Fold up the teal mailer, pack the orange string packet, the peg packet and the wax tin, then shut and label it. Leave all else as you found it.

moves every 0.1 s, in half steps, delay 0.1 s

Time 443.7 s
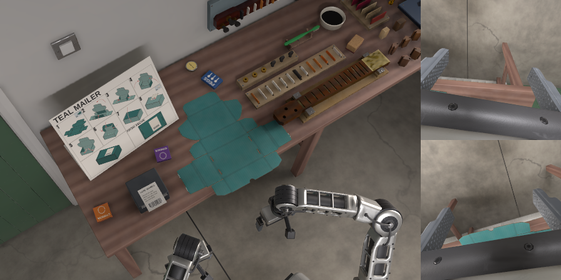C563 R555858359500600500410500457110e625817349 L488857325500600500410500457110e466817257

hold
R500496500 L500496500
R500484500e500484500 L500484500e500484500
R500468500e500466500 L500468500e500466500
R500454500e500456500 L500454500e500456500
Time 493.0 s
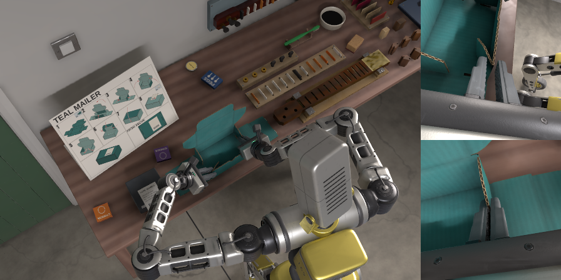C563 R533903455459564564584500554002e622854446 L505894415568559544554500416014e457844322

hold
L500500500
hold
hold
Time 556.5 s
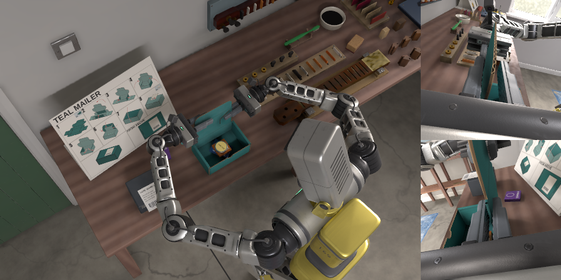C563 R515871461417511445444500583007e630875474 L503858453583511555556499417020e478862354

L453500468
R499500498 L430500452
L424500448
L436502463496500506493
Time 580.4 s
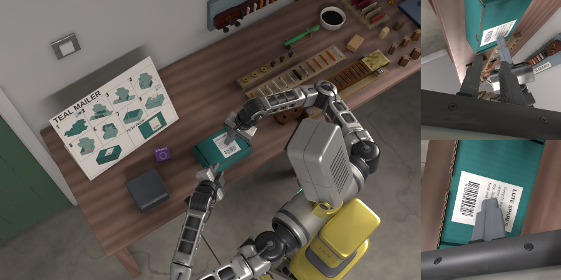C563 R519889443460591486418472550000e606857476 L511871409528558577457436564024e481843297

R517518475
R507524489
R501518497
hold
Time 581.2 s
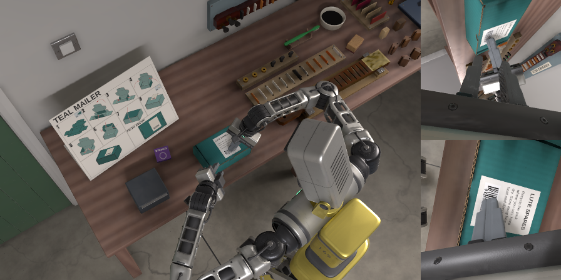C563 R523891438460591486418472550000e607858476 L511870409528558577457436564024e481843297

R524444544500500500524
R531452557
R534454560500500500513
R534456560
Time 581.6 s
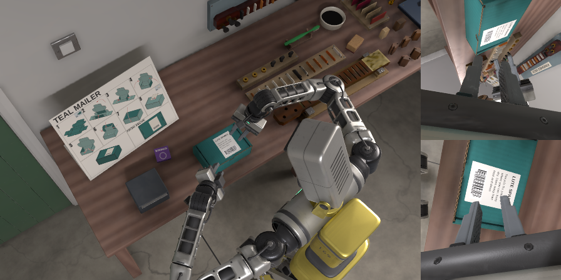C563 R527877446461591486418472550027e612852479 L511870409528558577457436564024e481843297

R532458554
R521474535
hold
hold
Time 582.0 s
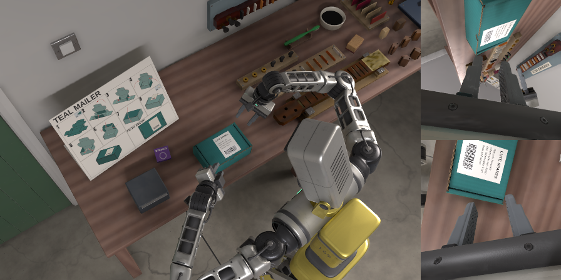C563 R534869457460591486418472550040e619849481 L511870409528558577457436564024e481843297

hold
hold
hold
hold
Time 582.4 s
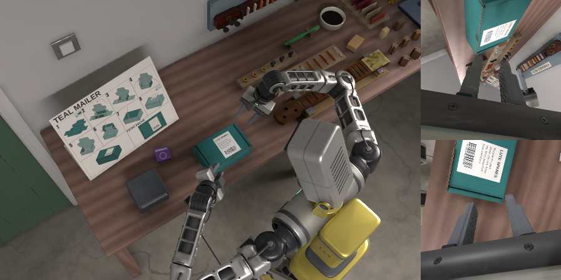C563 R534869457461591486418472550040e619849481 L511870409528558577457436564024e481843297

hold
hold
hold
hold
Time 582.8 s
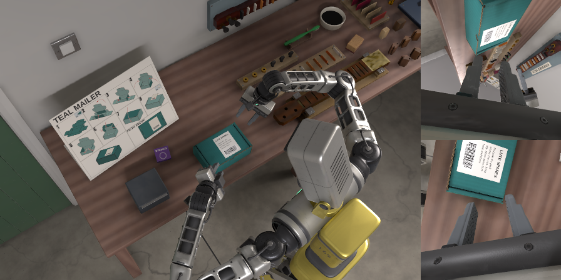C563 R534869457461591486418472550040e619849481 L511870409528558577457436564024e481843297

done
